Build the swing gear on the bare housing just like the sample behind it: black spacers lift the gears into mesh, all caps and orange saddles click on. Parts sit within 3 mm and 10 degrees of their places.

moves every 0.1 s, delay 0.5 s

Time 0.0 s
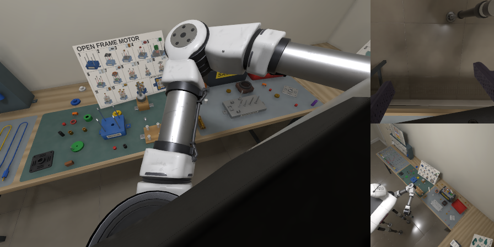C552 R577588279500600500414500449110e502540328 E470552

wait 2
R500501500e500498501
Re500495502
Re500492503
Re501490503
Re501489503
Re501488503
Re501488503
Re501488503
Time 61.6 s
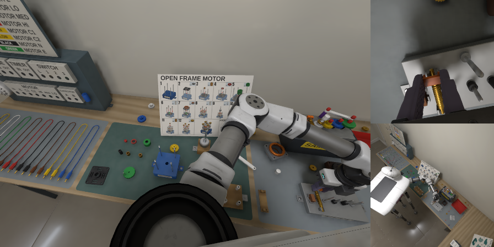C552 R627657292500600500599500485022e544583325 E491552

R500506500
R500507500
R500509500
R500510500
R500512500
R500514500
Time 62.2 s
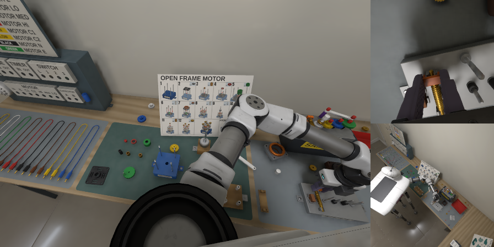C552 R627658292500600500599500485022e544583324 E491552

R500514501
R500513501
R500508501
R500502501
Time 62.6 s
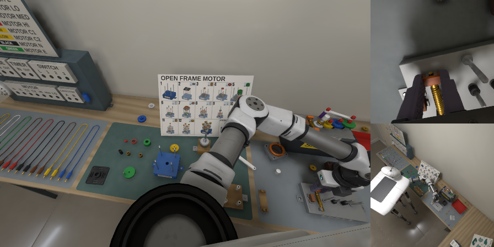C552 R627660293500600500599500485022e544585325 E491552

R500499501
R500497501
hold
R501496501
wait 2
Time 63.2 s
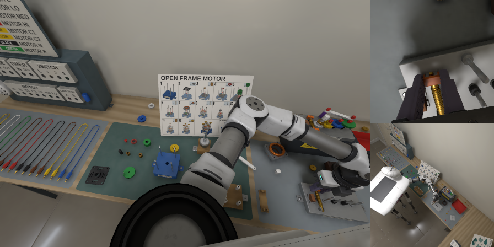C552 R627660292500600500599500485022e544584324 E491552

R500498501500500499510
R500499501500500499506
R500500501
R500498501
R500487500
R498473500
R487461503500501500500
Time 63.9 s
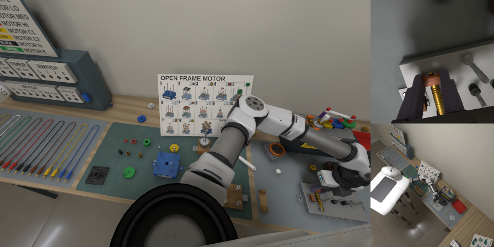C552 R627660292500600500599500485022e544584324 E491552

R473459506500503501500
R456467510500506501500
R442479514500509500500e446488523
R434487516500511500500e437492522
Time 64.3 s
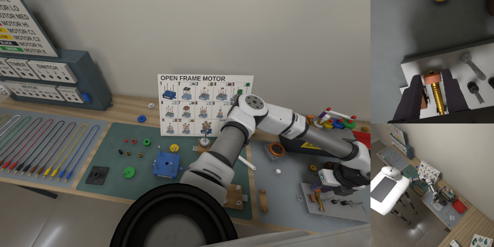C552 R627657292501600500599499485028e543583325 E491552

R433489516500513501500e434493518
R433488516500514501500e432492513
R433488516500515501500e430493508
R433488516500515501500
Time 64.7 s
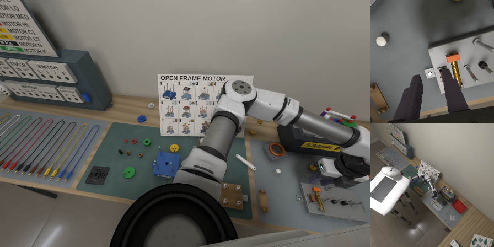C552 R614642295500600500598500479028e534575330 E491552

R433489516500516501500
R433489516500517501500
R433488516500517501500
R433488516500517501500
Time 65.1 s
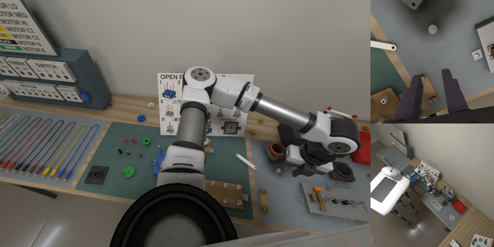C552 R587636301501600500593499462028e508571337 E491552

R433488517500518500500
R433489517499518500500e425504458
R433488517499518501500
R434488516500518501500
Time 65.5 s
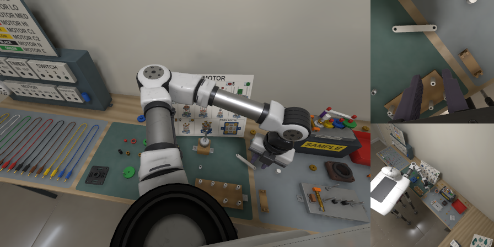C552 R561632307500600500582500443028e478568336 E491552

R434488515500518501500
R433488514500518501500
R433489515500518501500
R432492514500518500500e464513434
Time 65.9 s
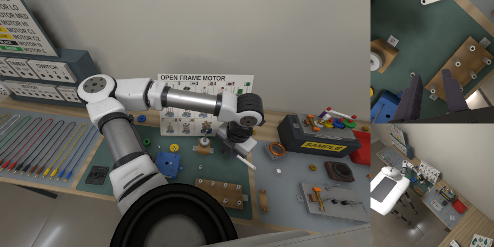C552 R534627314501600500566500425028e447567323 E491552

R432495513500517500500e471518436
R432498512500517500500e479508439
R432501513500517501500e484493442
R433508513500516501500e489497449
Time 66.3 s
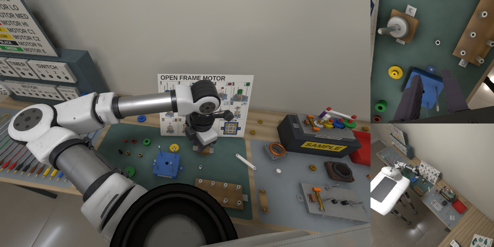C552 R507622319500600500545500411028e423569299 E491552

R435516513500514501500e493507458
R438526512500513500500
R440532512500512500500
R441534512501511501500
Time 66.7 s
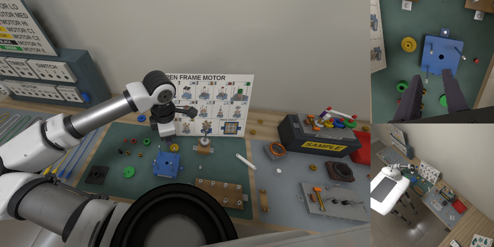C552 R480620324501600500522500402028e410573272 E491552

R441535512501510501500
R443536512501509501500
R448536511500508500500
R464534508500505500500
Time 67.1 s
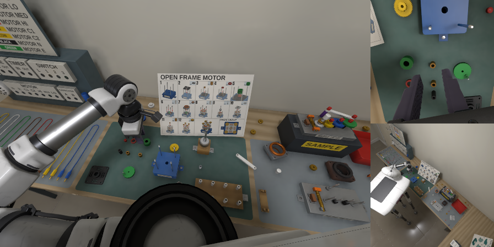C552 R454627329501600500502500400028e407575254 E491552

R480530505
R493522503
R498513502
hold
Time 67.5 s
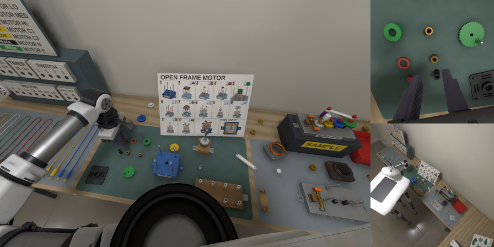C552 R431641333500600500489500401028e407582246 E491552

hold
R501500500
hold
hold
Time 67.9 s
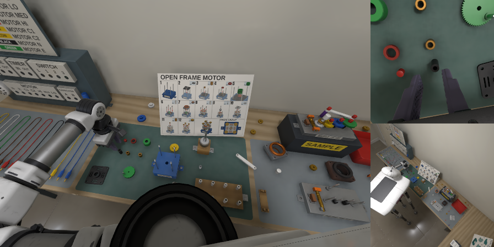C552 R423652334501600500485500401028e407587246 E491552

R500508497500501500500
R499515495e502511495
R499521495
R499520498
R500517500
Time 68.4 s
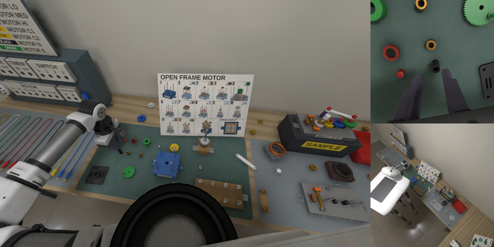C552 R423652335500600500486500401028e407587246 E491552

R500511501
R500506500
hold
hold
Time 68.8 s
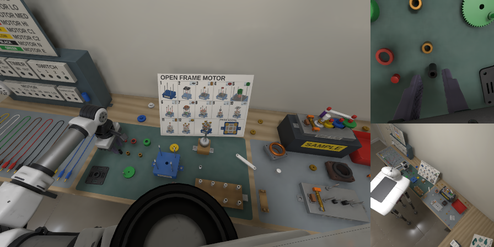C552 R423658333500600500485500401028e408591244 E491552

R500499500500500500472
hold
hold
hold
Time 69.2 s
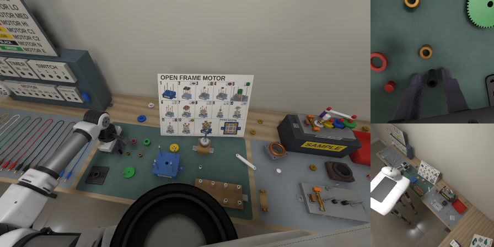C552 R423663333500600500485500401028e408593245 E491552

hold
hold
hold
hold
R504488499
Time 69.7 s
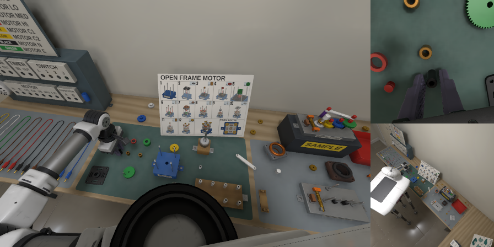C552 R423663333500600500485500401014e408593245 E491552

R510476498
R524466496
R538464493500500500500
R548463491e498487506
R552462490e499488512
R554462490e499486517
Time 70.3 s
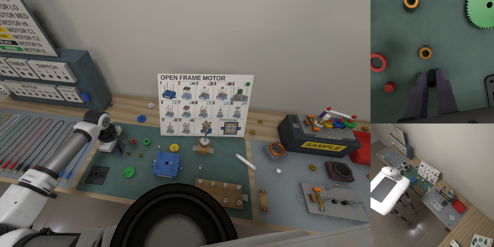C552 R424661333500600500485500401013e408592244 E491552

R555462490e500484523
R556465491e500485527
R557468491e503486535
R561480491
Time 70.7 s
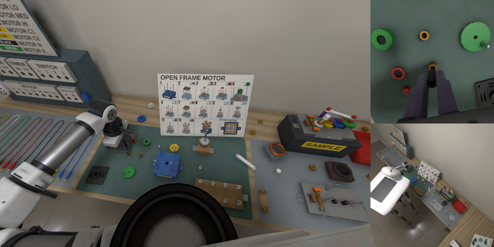C552 R437647331500600500485500401013e407586245 E491552

R564492490
R567499490
R567501490
R567503490e527496566
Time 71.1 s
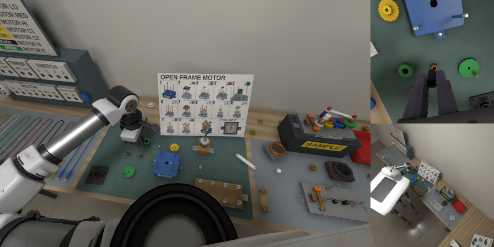C552 R459632327500600501485501401013e407580253 E491552

R566504489e534499567
R566505487e542498567
R565506486e547499564
R564505484e555500561
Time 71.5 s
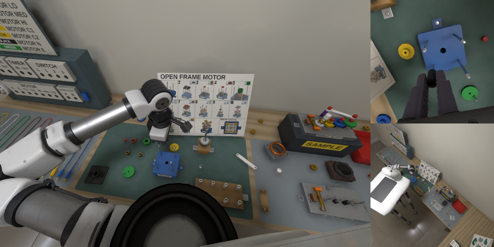C552 R484626323500600500485500401013e410575272 E491552

R564505482
R564506481
R564506481500500500500
R564505480
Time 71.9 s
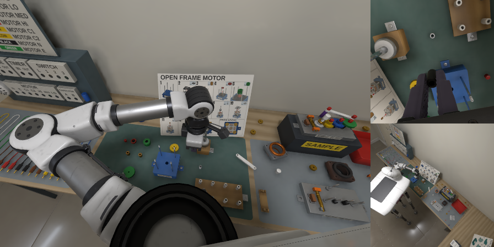C552 R511628319500600500485500401013e423574299 E491552

R564505480
R564505480e574505522
R563505481
R564505481
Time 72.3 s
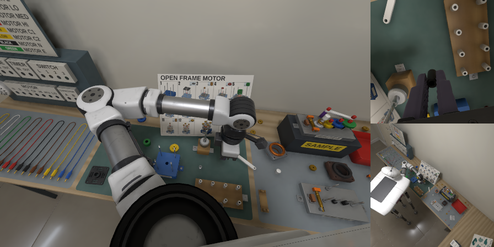C552 R536631312500600500485500401013e447574323 E491552

R564505481500500499500
R564505481
R564505482
R564505483
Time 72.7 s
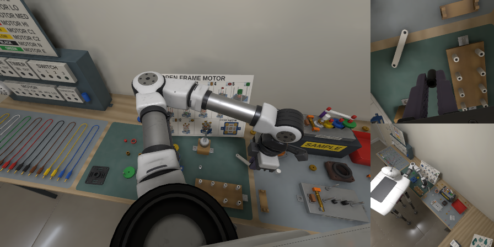C552 R562633305499600500485500401013e478573336 E491552

R564505483e561506482
R564505483e559508477
R565505483
R565505484
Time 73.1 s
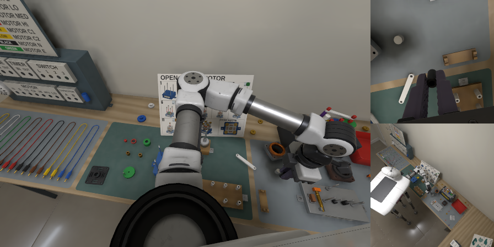C552 R588635297499600500485500401013e508574337 E491552

R564505484500500499500
R562506485
R558505486
R546504490500500499500
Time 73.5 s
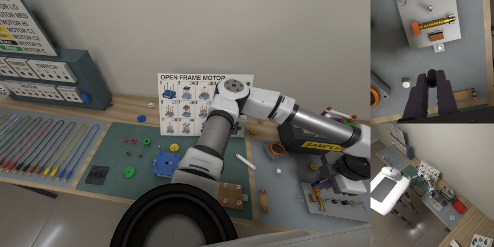C552 R614637290499600500485500401013e534576330 E491552

R533503493
R520502498
R511501500
R505500501
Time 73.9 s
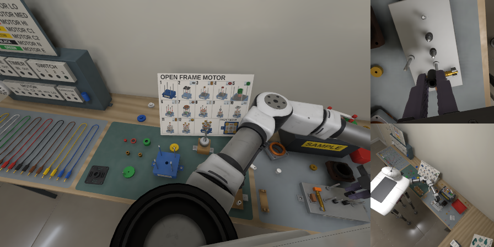C552 R639638283499600500485500401013e556577316 E491552

hold
hold
hold
hold
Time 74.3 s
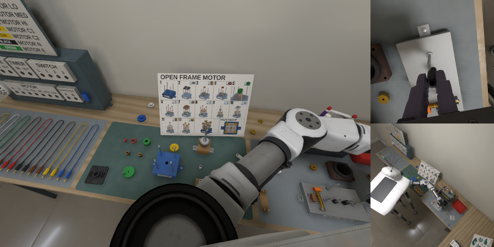C552 R654640279499600500485500401013e568577304 E491552

R500507502
R500514503
R499515502
R499512501
R500512500
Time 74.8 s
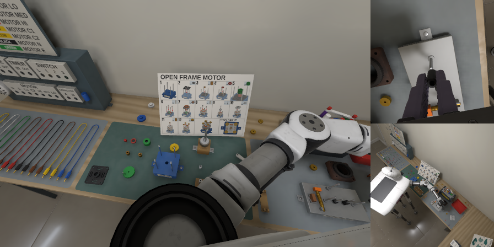C552 R655640279500600500485500401013e568577303 E491552

R500517500
R500522501500500500500
R500523501
R500519501
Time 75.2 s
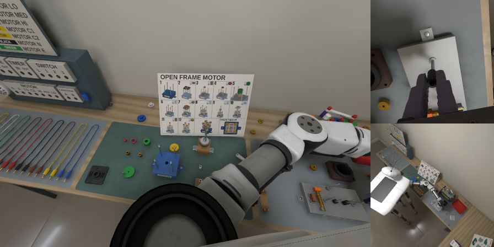C552 R655644280500600500485500401013e568579303 E491552

R500514501
R500508501
hold
hold
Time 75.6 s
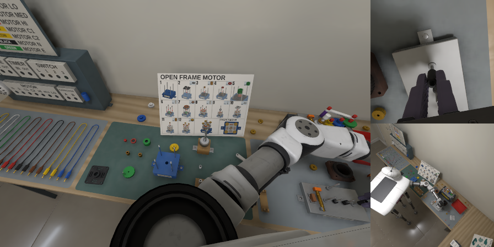C552 R655651280500600500485500401013e568583303 E491552

R500501501500500500510
R500501501500500500506
hold
hold
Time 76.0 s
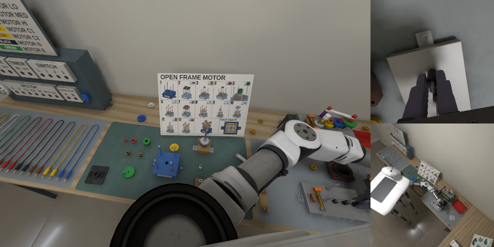C552 R655656280500600500485500401013e569586302 E491552

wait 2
R500497500
R500486500
R498473501
R489462507
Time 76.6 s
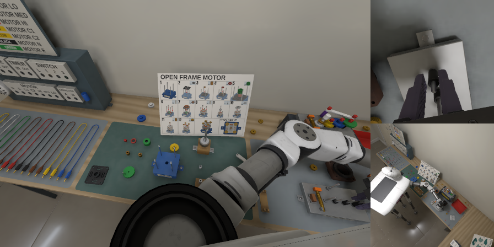C552 R655656280500600500485500401019e568586302 E491552

R477458515
R462464525500499500500
R451474532
R445481537500498501500
R443483537e445495539
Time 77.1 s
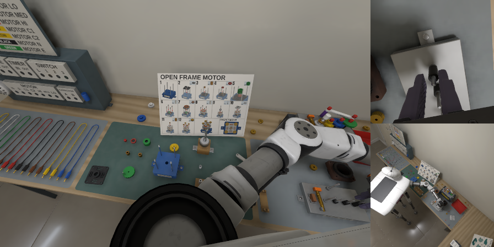C552 R655651280500600500485500401019e568583303 E491552

R443483537500498501500
R443484537500498501503
R444484537
R443484537499498501500
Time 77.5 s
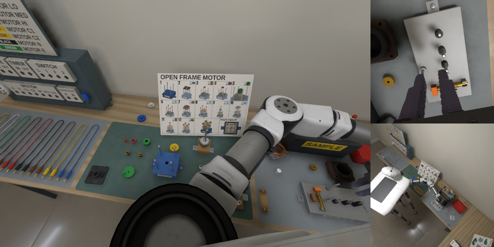C552 R642637289501600500486501401019e555575317 E491552

R443484537499498500500
R443483537500498500503
R444483537500498501500
R444483537500497501500
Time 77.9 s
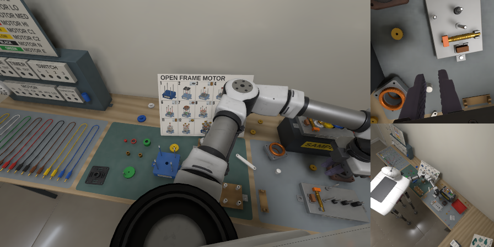C552 R619631303500600501489501401019e533573331 E491552

R444484537
R443483537500498501503
R444483537500497501500e444497491
R444483537e447498488
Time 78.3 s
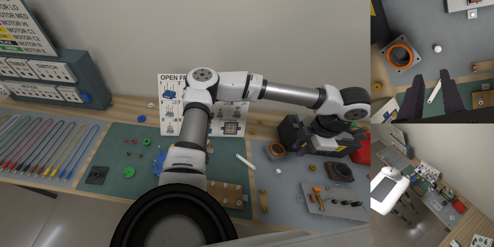C552 R596624318501600500491500400023e508570337 E491552

R445484537500497500500e451499486
R444483537e453493483
R445484536500497500500e456480479
R444483536500497501503e461479478
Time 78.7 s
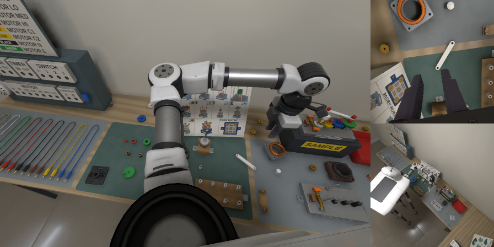C552 R574617332500600500494500400026e484567337 E491552

R445483536500497501500
R445483536500498500500
R445484537500498500500e474481479
R444483537500498501500e478480480
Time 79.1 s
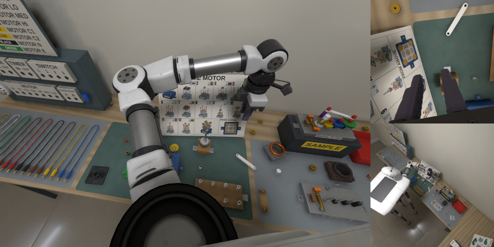C552 R551610347501600500498500400026e463566331 E491552

R444483536501497501500e484484484
R445484536e487495488
R444484537500498500500
R445484537500498500500
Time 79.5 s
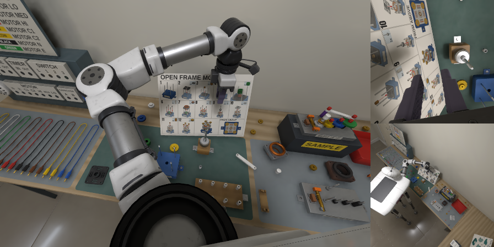C552 R528603362500600500502500400027e448560322 E491552

R445488537500498500500
R444493538501498500500
R443498538501498501500
R443502538501498501500
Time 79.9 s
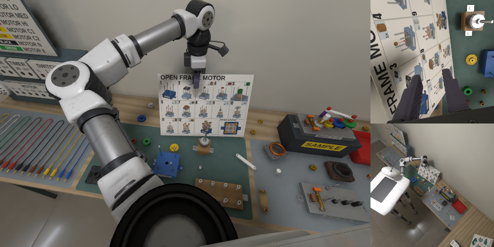C552 R506597376500600500505500400029e441554315 E491552

R446510537500498501500
R449521535
R455537531501499501500
R463549526501499500500
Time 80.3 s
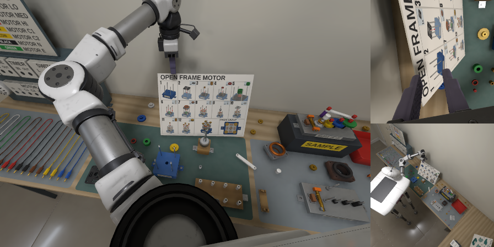C552 R483591391501600500508499400029e440553314 E491552

R475559518
R486565511
R495569505
R499569502
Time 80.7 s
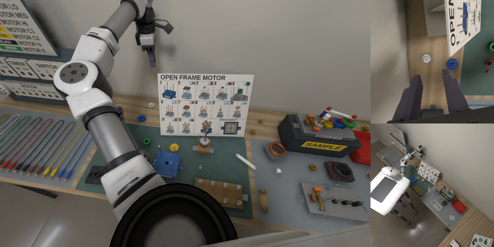C552 R460595405500600499510499401029e445555319 E491552

R501567501
R500563501
R500551500
R500537500500499501500
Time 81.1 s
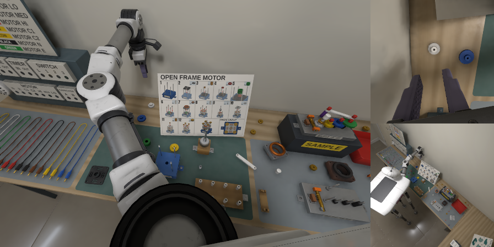C552 R449616412501600499511499401029e447566323 E491552

R501522500
R501511501
R500504500
R500501500
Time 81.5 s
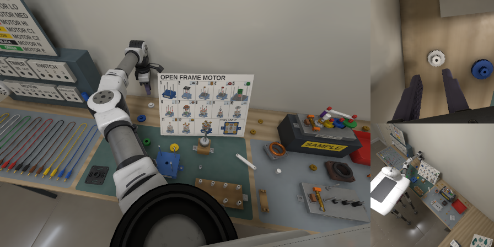C552 R448643413500600500510500401029e447580323 E491552

hold
hold
R497510496
R495519492
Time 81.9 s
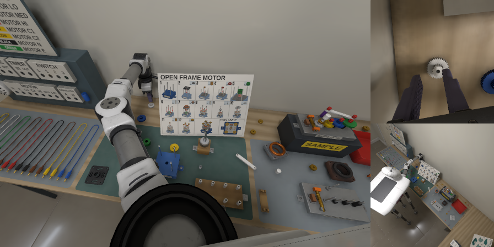C552 R448654413500600500511500401029e448585323 E491552

R495523492
R498517497
R500510500
hold
hold
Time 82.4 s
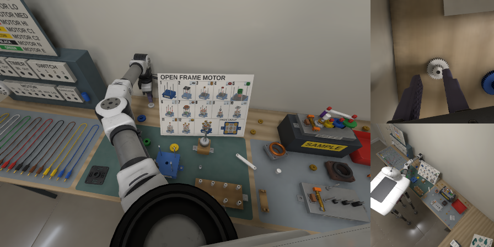C552 R448656413500600500511500401029e448586323 E491552

R500500499500500499471
hold
hold
hold
